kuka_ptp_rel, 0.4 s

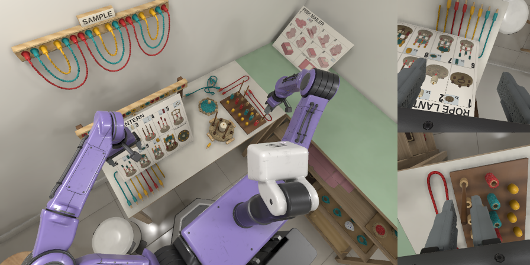R joints 154 32 -46 105 9 -40 -39, 317 -590 128, -1 0 -100, 6 100 0, 22. L joints 138 42 63 105 89 110 -161, 452 165 366, 0 0 -100, 0 100 0, 94. Torso joints 779. Base. Camera 121 182 1096, 30 -34 -89, -62 -78 9

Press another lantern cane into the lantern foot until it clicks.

R: PTP_REL {A1 -3.21, A2 2.51, A3 1.88, A4 -1.01, A5 -0.99, A6 3.06, A7 -0.63}
L: PTP_REL {A1 0.02, A2 0.09, A3 -0.02, A4 0.07, A5 -0.02, A6 -0.01, A7 -0.02}
